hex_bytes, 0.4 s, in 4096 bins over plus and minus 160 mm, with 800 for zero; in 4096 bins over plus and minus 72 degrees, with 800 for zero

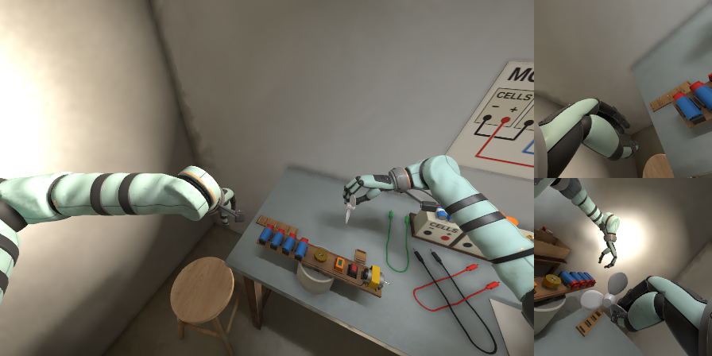R 223 391 368, -51 86 -2, -84 -49 23, 0, tips 13 33 104, 17 44 105, 3 41 104. L -104 401 328, 0 100 0, -11 0 -99, 22, tips 13 -22 104, 18 -57 105, 3 -57 105. Base. Camera 1396, -1 64 77, 100 1 0

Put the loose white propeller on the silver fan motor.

7FF801802800800800FFF8008008008008008008008008007FF7FF801800800800B92800800800800800800800800800623A026A2
